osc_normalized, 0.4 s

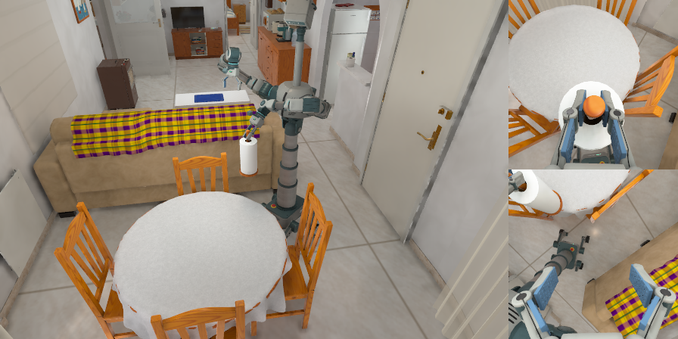R 344 -259 1447, 20 5 -98, 28 -96 0, 96. L 480 1 1254, 71 -9 -70, -13 -99 0, 20. Base. Camera 1690 1143 2190, -61 -54 -58, -67 74 0

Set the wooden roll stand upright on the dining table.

[0.000, 0.000, 0.000, 0.000, 0.000, 0.000, -1.00, 0.470, 0.148, -0.307, 0.000, 0.000, 0.000, 0.76, 0.000, 0.000, 0.000]
